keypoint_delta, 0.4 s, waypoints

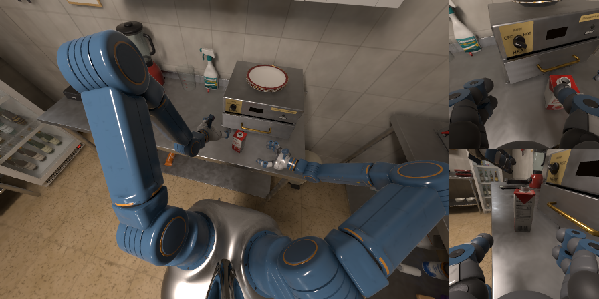R 204 645 374, -81 21 55, 56 0 83, 85, tips 0 -55 116, 15 53 117, -15 53 117. L -31 546 458, 47 45 76, 85 0 -52, 82, tips 0 53 116, 15 -51 118, -15 -51 117. Camera 729, 0 85 52, 100 0 0

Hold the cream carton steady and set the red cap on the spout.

R507497496498499495502499503t500499500i500500500m500500500 L580521463509499489506499502t500500500i500500500m500500500
